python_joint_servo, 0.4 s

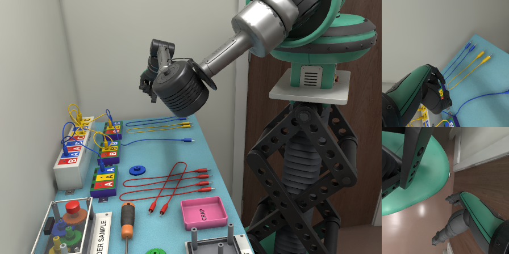R joints -3 21 -68 33 21 -20 50, -21 -270 450, -68 -6 -73, 73 -6 -68, 96, tips 15 -12 123, 21 106 124, 4 106 125, -13 107 122, -28 104 102. L joints 46 37 -61 106 40 -66 -1, 485 68 929, 17 24 -95, -58 81 10, 8, tips 17 -30 106, 18 -64 108, 6 -43 74, -10 -40 65, -21 -39 60. Torso joints 350. Base. Camera -103 953 1319, 40 -81 -42, -90 -43 -3
right.servo_j([-0.054, 0.365, -1.195, 0.582, 0.358, -0.341, 0.881])
right.gripper.move(0.096)
right.move_thumb(0.015, -0.012, 0.123)
right.move_index(0.021, 0.106, 0.124)
right.move_middle(0.004, 0.106, 0.125)
right.move_ring(-0.013, 0.107, 0.122)
right.move_little(-0.028, 0.104, 0.102)
left.servo_j([0.811, 0.644, -1.060, 1.844, 0.696, -1.154, -0.015])
left.gripper.move(0.008)
left.move_thumb(0.017, -0.030, 0.106)
left.move_index(0.018, -0.064, 0.108)
left.move_middle(0.006, -0.043, 0.074)
left.move_ring(-0.010, -0.040, 0.065)
left.move_little(-0.021, -0.039, 0.060)
torso.move(0.350)
base.move(0.000, 0.000, 0.000)

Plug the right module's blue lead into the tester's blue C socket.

left.servo_j([0.667, 0.778, -0.981, 1.871, 1.186, -1.074, -0.235])
left.gripper.move(0.009)
left.move_ring(-0.010, -0.040, 0.066)
left.move_little(-0.021, -0.039, 0.059)
